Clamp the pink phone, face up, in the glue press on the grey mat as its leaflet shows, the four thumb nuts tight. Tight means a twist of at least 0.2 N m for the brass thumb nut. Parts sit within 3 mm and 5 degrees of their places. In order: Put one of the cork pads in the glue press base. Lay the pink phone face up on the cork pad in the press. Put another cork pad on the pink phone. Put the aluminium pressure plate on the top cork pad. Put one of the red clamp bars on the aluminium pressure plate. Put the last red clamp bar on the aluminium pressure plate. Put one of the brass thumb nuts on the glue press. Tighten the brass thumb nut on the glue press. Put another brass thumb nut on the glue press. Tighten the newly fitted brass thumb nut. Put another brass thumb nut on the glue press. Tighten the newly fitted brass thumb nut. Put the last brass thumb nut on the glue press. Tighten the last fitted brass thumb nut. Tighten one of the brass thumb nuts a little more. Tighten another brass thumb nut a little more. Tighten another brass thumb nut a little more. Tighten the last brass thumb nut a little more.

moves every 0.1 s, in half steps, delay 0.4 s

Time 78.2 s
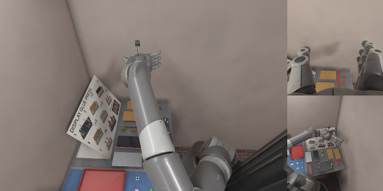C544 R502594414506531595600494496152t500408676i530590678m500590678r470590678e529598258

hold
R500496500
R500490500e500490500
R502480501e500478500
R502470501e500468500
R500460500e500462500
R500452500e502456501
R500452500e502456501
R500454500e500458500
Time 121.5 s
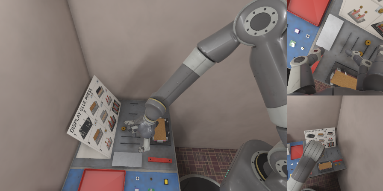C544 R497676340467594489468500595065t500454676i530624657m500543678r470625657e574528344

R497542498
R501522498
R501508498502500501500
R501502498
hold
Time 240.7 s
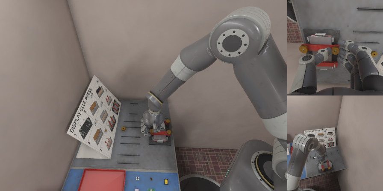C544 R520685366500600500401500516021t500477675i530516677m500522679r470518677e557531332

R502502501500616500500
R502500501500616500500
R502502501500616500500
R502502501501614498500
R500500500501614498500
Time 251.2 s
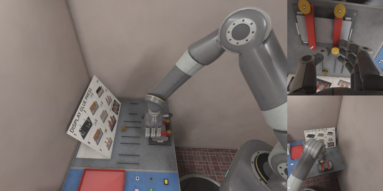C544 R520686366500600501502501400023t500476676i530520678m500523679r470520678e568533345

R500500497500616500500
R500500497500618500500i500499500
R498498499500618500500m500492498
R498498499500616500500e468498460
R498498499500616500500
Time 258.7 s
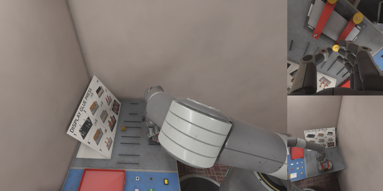C544 R518681366500600501549500413017t500480675i530518677m500520678r470517677e526556286

R384502529499414502500i500502501
R398520527500426503500
R435548518500452503500
R471562505500478503500
R490554500500492503500
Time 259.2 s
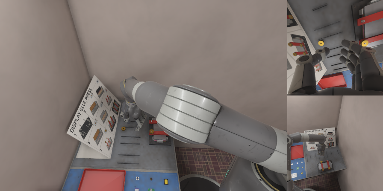C544 R488677374501600500595499470035t500470675i530528678m500528678r470528678e526557296

R499536502
R503518500
hold
hold
hold
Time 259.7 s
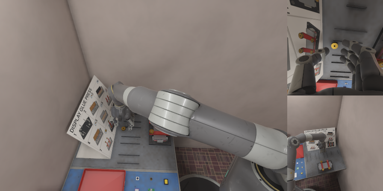C544 R475689377501600500600499502035t500469675i530528678m500528678r470528678e522569307

R497512500
R497524500500502503500
R499528502
R502522501
R500516500
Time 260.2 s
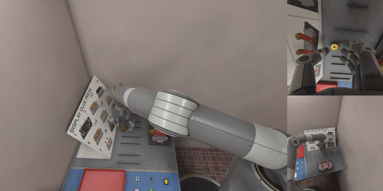C544 R476690377500600500600500502035t500469675i530528678m500528678r470528678e522570307

R500512500
R500506500
hold
hold
Rt500507501i500494500m500493501r500495500
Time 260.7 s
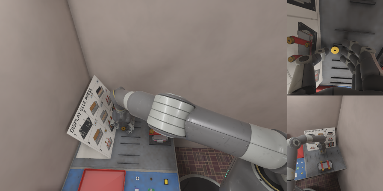C544 R475697377499600500600501501035t500469675i530528678m500528678r470528678e521574308

Rt500510501m500490501
Ri500494500m500495501r500495500
Ri500494500m500494500r500495500
Rt500500499i500495500m500498499r500495500
Rt500503499i500499500m500496499r500499500
Rt500506498i500499499m500495498r500500499
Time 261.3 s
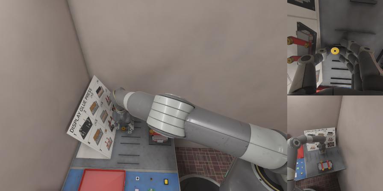C544 R475697377499600500600501501024t500475676i530524678m500522679r470525678e521574308

Rt500510497i500499499m500494498r500499499
Rt500510497i500498499m500493498r500498499
Ri500498499
Rm500491497
hold
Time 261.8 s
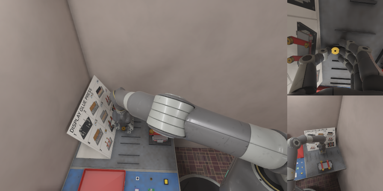C544 R475697377499600500600501501022t500477676i530519678m500522679r470521678e521574308

Rm500490497
hold
hold
R500474500
R502446501500496500500e505470486
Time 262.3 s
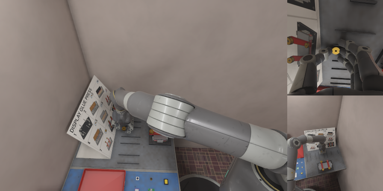C544 R475697377499600500600501501021t500479676i530517677m500524679r470519677e521574308

R507420500500480500500
R514414501501458498500
R524440506498432499500
R532476507498412499500
R534496508498404499500
R534496506500402500500
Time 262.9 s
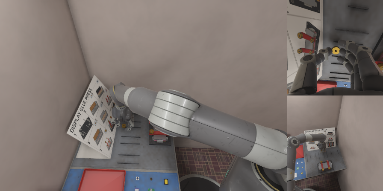C544 R476687377499600500600501508021t500479676i530517677m500524679r470519677e523567306

R534496506500402500500
R534496506500402500500
R535498507500402500500
R534496506500402500500
R534496506500402497500
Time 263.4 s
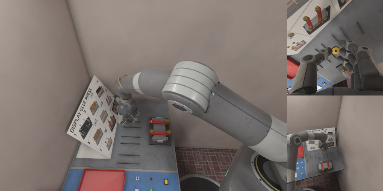C544 R484679379499600500563501578021t500479676i530517677m500524679r470519677e531552313

R535498507500402497500
R532498507500404500500
R534496508499404502500
R535496507498402499500
R534498506498402499500
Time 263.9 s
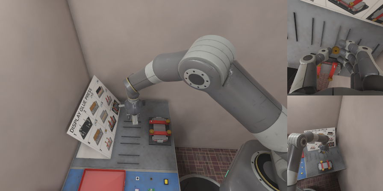C544 R493678380500600500473500596021t500479676i530517677m500524679r470519677e540543323

R534498506498402499500
R534496508500404500500e536484528
R535498507500404500500e536486525
R534498506500402500500
R534496506500402500500
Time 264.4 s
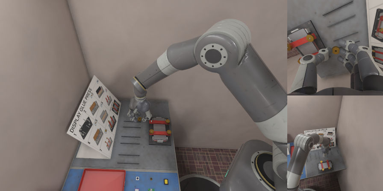C544 R503678382500600500406501535021t500479676i530517677m500524679r470519677e551538334

R534496506498404499500
R532498507498406499500
R531500506500410500500
R526502505500422500500
R520508503500438500500t500506498m500489496r500499500
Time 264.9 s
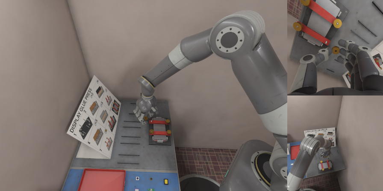C544 R512677384500600500417500444021t500479676i530517677m500524679r470519677e563534342

R513518503500462500500
R506524502500482500500
R503518500
hold
R500498500500500500500
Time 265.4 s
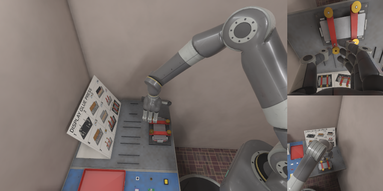C544 R520677386500600501481501402021t500479676i530517677m500524679r470519677e573533349

hold
hold
R500504503
R501510506499500502500
R499512504
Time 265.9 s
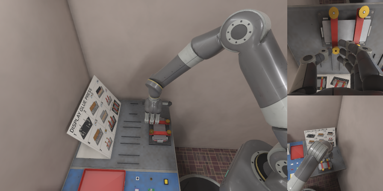C544 R521681386500600500489500401021t500479676i530517677m500524679r470518677e573535351

R499510502
hold
R501502498
hold
hold
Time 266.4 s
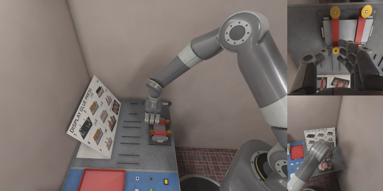C544 R521682387500600500489500401021t500479676i530517677m500524679r470518677e573536353

R500506500500550500500t500507498i500499500
R500510500500600500500m500488496
R498508499501614498500t500508497r500499499
R498502499501616498500e458496463
R498498499500616500500i500499499
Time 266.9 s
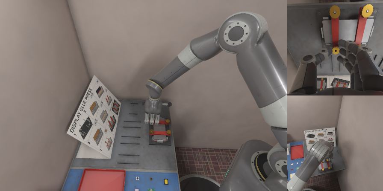C544 R521683386500600500489500401021t500479676i530517677m500524679r470518677e572537353

R497500498500616500500
R498500499500616500500
R498498499500616500500
R497500500500616500500
R497500500501616498500e458508460
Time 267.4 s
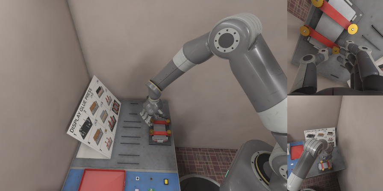C544 R521685386500600500409500459021t500479676i530516677m500523679r470517676e563537345

R497498500501616498500
R499500502502616501500
R499500502502616501500
R499500502500616500500
R499500502500616500500
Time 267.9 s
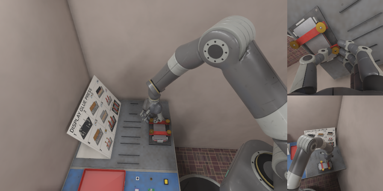C544 R521685386501600499424501565021t500478676i530515676m500522678r470517676e553538336

R500500503500616500500e460524457
R500500503500616500500
R500500503501616498500
R502500501501616498500
R502500501501616498500
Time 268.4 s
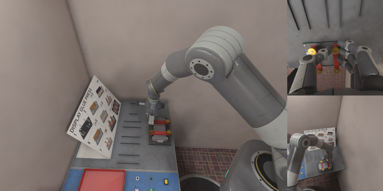C544 R520685386500600499526501597021t500478676i530515676m500522678r470517676e543541326

R502500501500616500500
R502500501500616500500
R502500501500614500500
R502500501501610498500t500508498m500491498
R503500500501610498500t500503499m500497499
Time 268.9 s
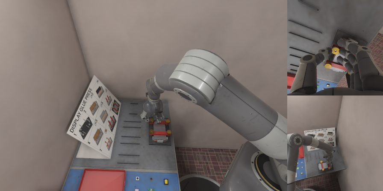C544 R520685386500600500598500519021t500478676i530515676m500522678r470517676e533550314

R501500498500604500500t500499500i500501500m500501500r500501500
R501500498500536500500t500498500i500502500m500502500r500502500
R503502500500448500500t500497500i500504500m500503500r500504500
R502500501500402500500t500496499i500505500m500504499r500505500
R500500500500390500500m500502499r500503500e523462533
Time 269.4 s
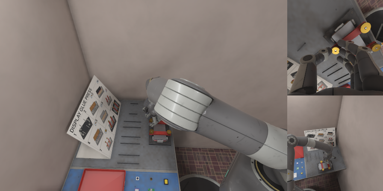C544 R520685386500600500562501422021t500478676i530515676m500523679r470517676e525561304

R498500499500388500500t500496499
R500500500500386500500t500498500i500503501r500502501
R502498501500384500500i500504501r500503501
R500498500500384500500i500504501m500499500
R498498499500384500500i500503501r500503501
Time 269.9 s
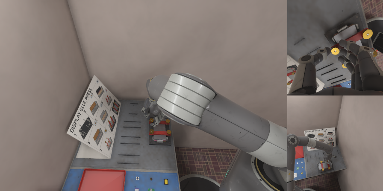C544 R520685386499600500587501451030t500474676i530520676m500527678r470522676e527557307

R500498500500384500500i500502501
R502500501498384499500
R500500500498384499500
R500500500500384500500
R501500498500386500500
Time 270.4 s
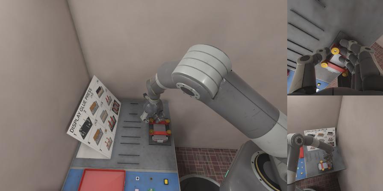C544 R520685386500600500582500557031t500472676i530525677m500526678r470525677e536546318

R501498498500386500500
R500498500500384500500
R500500500498384499500e532492534
R500500500498384499500
R500500500499384502500
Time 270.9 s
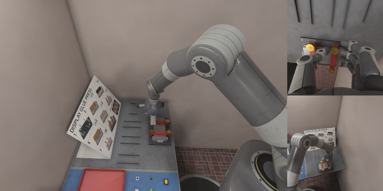C544 R520685386501600500484500599031t500472676i530526678m500526678r470526678e546540329

R502500501499386502500
R502500501500386500500
R500500500500384500500
R501500498500384500500e529500528
R500500500500384500500
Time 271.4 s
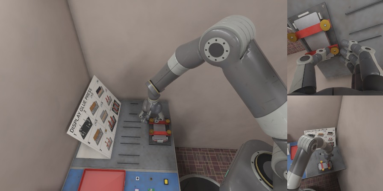C544 R520685386500600500404500528031t500472676i530526678m500526678r470526678e556537339

R500500500500384500500t500504500i500496500m500495500r500496500
R500500500500386500500
R500500500500412500500t500504500i500496500m500495500r500496500
R500500500500460500500t500504500i500496500m500501500r500496500
Rt500504500i500496500r500496500
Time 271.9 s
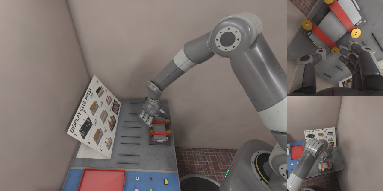C544 R520685386500600501433500425031t500472676i530526678m500526678r470526678e565537348

R500500500500500500500t500501499i500501500m500498499r500501500
Rt500504498i500500499m500495499r500500499
Rt500507497i500498499m500493498r500498499
R500500500500528500500t500508497
R500500500500576500500
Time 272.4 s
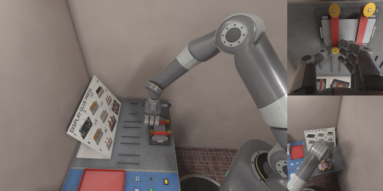C544 R520685386500600501490501400024t500476676i530520678m500524678r470520678e571538353

R500498500500606500500t500508498i500498500m500494499r500498500
R500498497500616500500t500507498
R500500497500618500500m500493498
R498500499500616500500t500508498i500499500m500492498r500499500e461500462
R498500499500616500500
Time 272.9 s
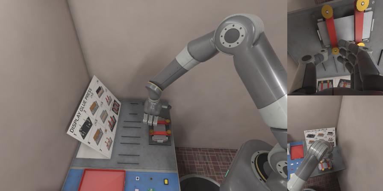C544 R520685386500600500464500407022t500478675i530518677m500523678r470518677e569537351

R498498499500616500500
R498500499500616500500
R497500500500616500500t500509497i500499500m500491498r500499500
R497500500500616500500
R499500502500616500500
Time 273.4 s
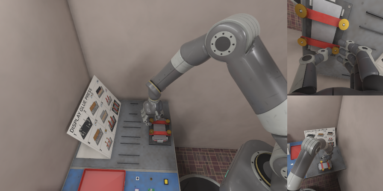C544 R521685386500600500400500492021t500478675i530516677m500522678r470517677e559537342

R499500502500616500500
R499500502500616500500e459516458
R499500502500616500500
R499500502501616498500
R500500503501616498500
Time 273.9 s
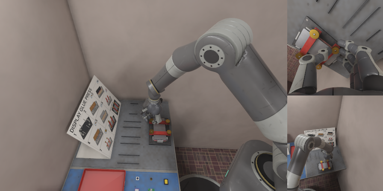C544 R521685386500600499450501586021t500478675i530516677m500522679r470516677e550538333

R500500503502616501500
R502500501502616501500
R502500501500616500500
R502502501500616497500
R502502501500616497500i500499500m500490497r500499500
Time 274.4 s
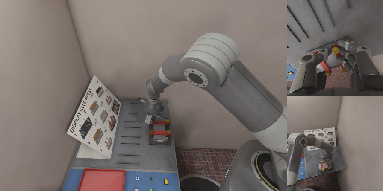C544 R520685386500600499556501583021t500478675i530515677m500522679r470516677e539544322

R502500501500614500500
R503500500500612500500
R503502500500612500500t500505499m500494498
R501502498501610498500t500501500i500501500m500499500r500501500
R501500498501576498500t500499500i500502500m500501500r500502500
